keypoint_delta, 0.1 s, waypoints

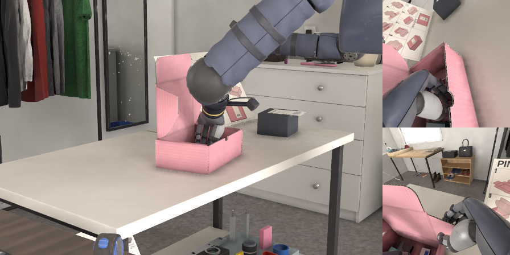R 29 219 1679, -31 72 -62, -89 1 45, 20, tips 15 30 124, 21 64 126, 4 65 125, -12 64 121, -28 65 109. L 58 389 1508, -17 99 -2, -12 -4 -99, 4, tips 15 -37 124, 21 -57 125, 4 -57 125, -13 -57 122, -28 -59 110. Base. Camera 413, 0 21 98, 100 0 0

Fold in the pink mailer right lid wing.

R500505499493501505509501497t500503500i500495500m500495500r500494500l500492500 L501520499500500506499500497t500500499i500500500m500500501r500499500l500499500 B500500501
